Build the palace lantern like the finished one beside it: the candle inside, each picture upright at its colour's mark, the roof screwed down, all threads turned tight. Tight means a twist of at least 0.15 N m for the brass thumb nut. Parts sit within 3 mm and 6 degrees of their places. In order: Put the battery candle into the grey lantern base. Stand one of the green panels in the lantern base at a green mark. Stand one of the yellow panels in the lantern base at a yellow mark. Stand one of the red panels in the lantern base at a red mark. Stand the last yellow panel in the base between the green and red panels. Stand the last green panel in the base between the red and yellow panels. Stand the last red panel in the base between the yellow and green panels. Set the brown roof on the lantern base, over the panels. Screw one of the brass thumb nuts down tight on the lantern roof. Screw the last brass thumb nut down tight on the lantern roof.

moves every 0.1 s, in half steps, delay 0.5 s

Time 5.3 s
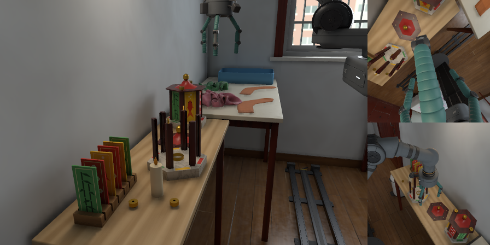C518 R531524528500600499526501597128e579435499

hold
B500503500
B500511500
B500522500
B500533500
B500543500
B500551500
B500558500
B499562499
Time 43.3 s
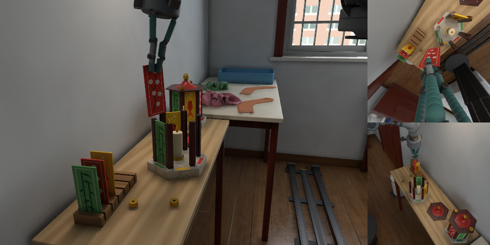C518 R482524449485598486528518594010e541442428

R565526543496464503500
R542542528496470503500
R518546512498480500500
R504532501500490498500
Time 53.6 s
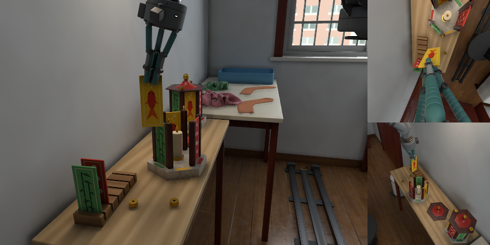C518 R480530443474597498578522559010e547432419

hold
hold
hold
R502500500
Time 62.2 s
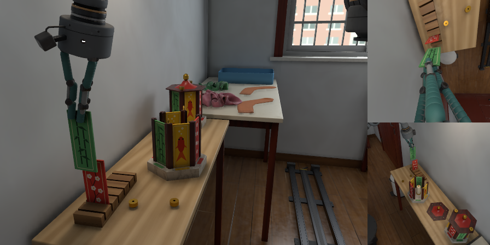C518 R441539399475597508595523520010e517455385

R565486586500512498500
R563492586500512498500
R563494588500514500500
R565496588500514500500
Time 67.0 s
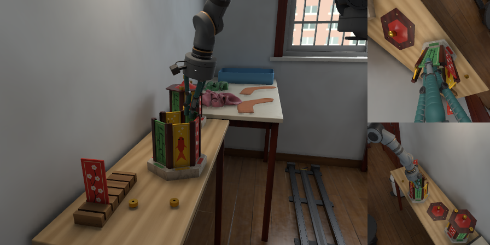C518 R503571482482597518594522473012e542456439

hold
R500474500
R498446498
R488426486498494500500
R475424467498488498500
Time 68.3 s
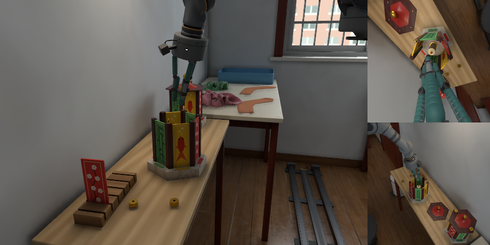C518 R490553467480597515597522487019e540445425

R436504418500484500500
R434502417500484502500
R434502417500482502500
R434504417500482502500
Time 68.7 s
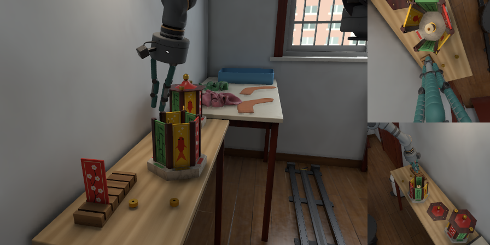C518 R476554448479597512598521500023e532446415

R434504419500482500500
R434504419500482502500
R436514420500482502500
R443526427500484502500
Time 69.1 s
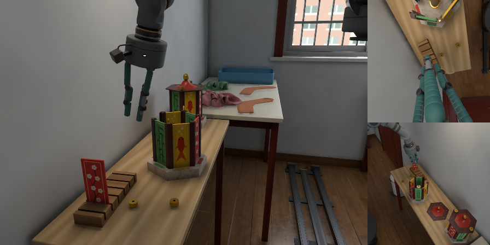C518 R462554430477597510597522512030e524451404

R463538455500488502500
R483542482500492502500
R496528499
R498508502498500502500
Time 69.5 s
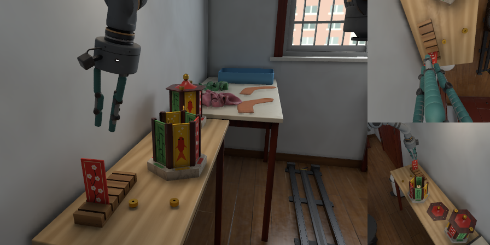C518 R447556412476597507594522525030e517459395

hold
hold
R500518500
R498538498500502502500
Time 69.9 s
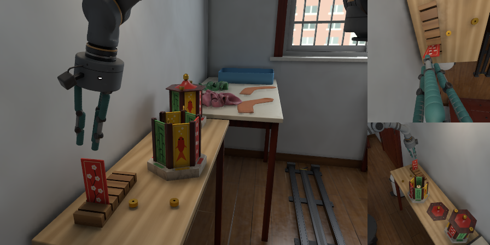C518 R442564406475597506592522532030e513468392

R498548498
R498546498
R500538502
R501528504500500500479
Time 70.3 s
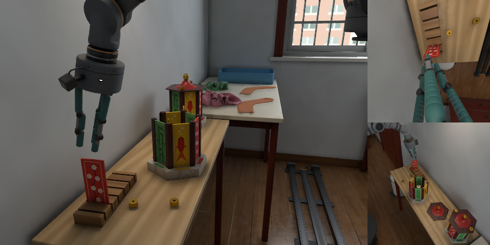C518 R442565406475597505592522531030e513469392

R501516504
R500506502
hold
hold
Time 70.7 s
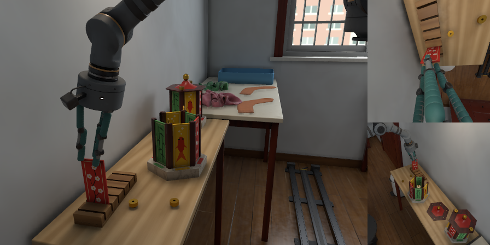C518 R442575406474596505592523530030e512475392

R500500500
hold
hold
hold
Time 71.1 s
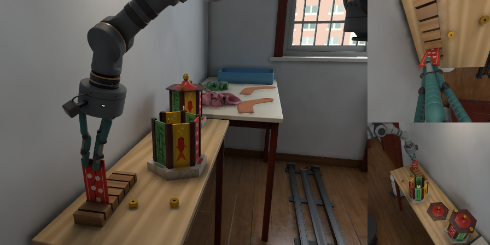C518 R442577406474596506592523530012e512477393

R500476500
R500448500
R500424500
R502412500
R502402500
R502398500
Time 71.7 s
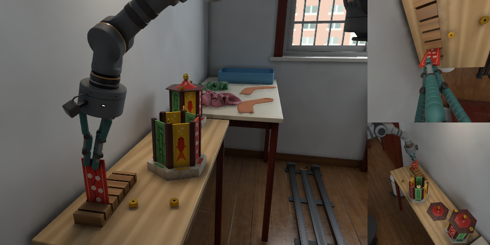C518 R442577406474597506593523530011e512476392

R502396500
R500396502
R500398502
R500404500
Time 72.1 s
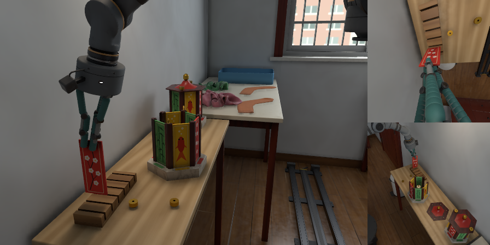C518 R442559406474596506592523530011e515463392

R500420500
R500440500
R500466500
R500482500
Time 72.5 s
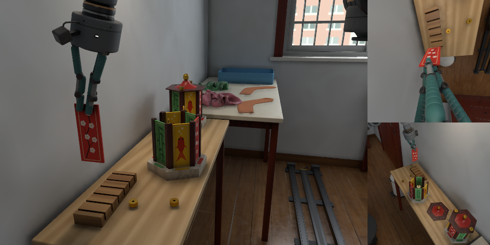C518 R442537406474596505592523531011e519454392

hold
hold
hold
hold
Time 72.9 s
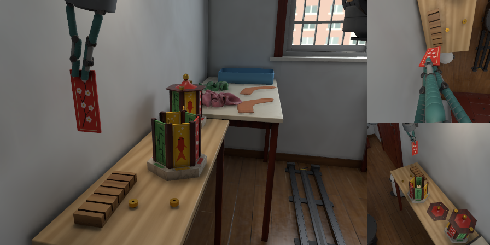C518 R442521406474596505592523531011e519453392

B500497500
B501489500
B501477500
R501500506500502500500 B500465500
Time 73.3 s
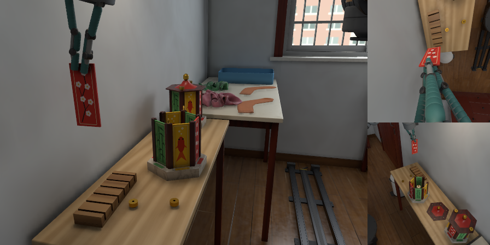C518 R442519406474596505592523531011e519453392

B500455500
B500447500
B500441500
B501437500
B501435499
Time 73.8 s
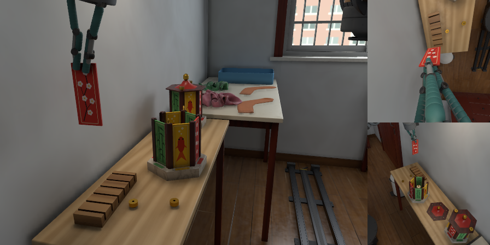C518 R443520412474597506592523531011e521453400

B500436499
B500440500
B500445500
B500452500
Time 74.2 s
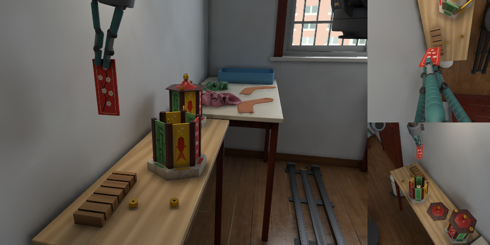C518 R451519439474596506593523530011e528453425

B501461500
B501471500
B500484500
hold
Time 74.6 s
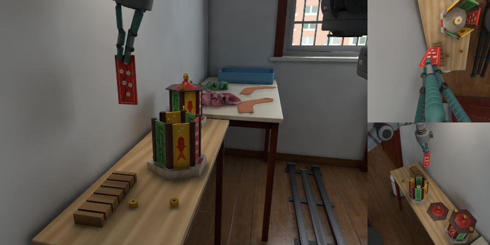C518 R458519465474596506593523530011e535453451

hold
hold
hold
hold
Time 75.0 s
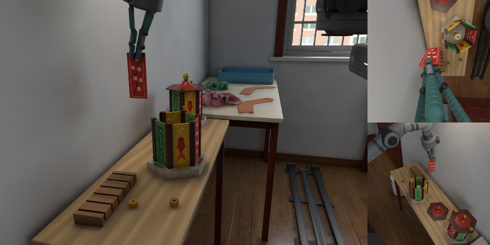C518 R461520479474596505593523530011e538453464

hold
hold
R502500498500496500500
R504500499500490498500
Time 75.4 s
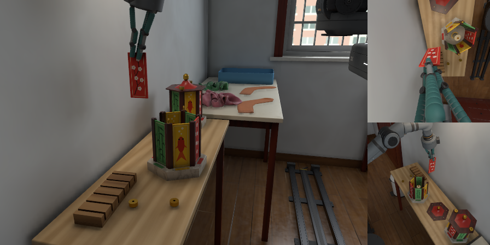C518 R461519477474596506593523530011e538453463

R508500501501482496500
R512502500501476496500
R514502500501470496500
R516500500501466496500
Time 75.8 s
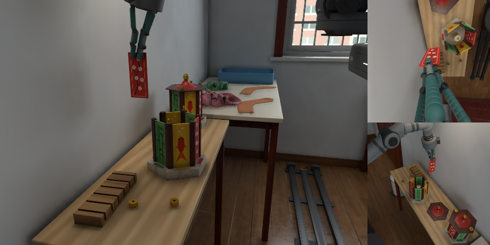C518 R461519478474596506593523530011e538453463

R518502497499462494500
R518502497499462494500
R516502498499462496500
R518502497499464496500
